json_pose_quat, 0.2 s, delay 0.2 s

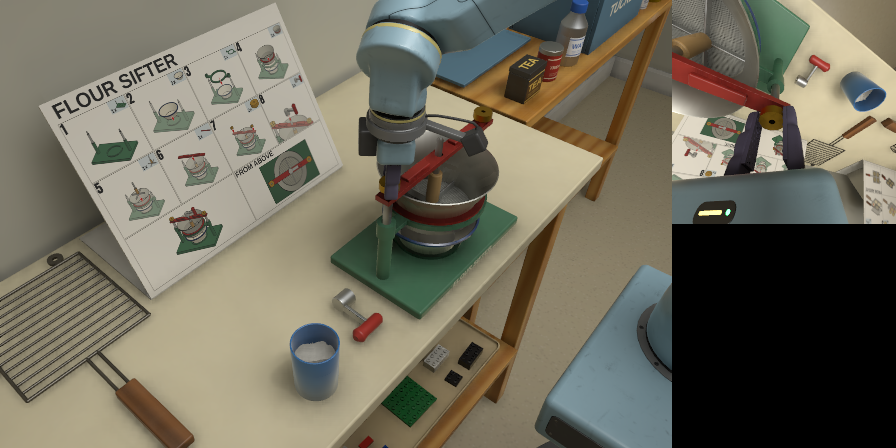R 446 208 1015, 0 0 -100, -66 75 0, 25. Camera 101 701 1509, 49 -55 -68, -75 -66 0
{"arm": {"position": [0.446, 0.208, 1.015], "rotation": [0.002, -0.351, 0.936, 0.000], "gripper": 0.025}}

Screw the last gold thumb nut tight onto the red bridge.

{"arm": {"position": [0.458, 0.213, 1.015], "rotation": [0.004, 0.080, 0.997, 0.002], "gripper": 0.000}}
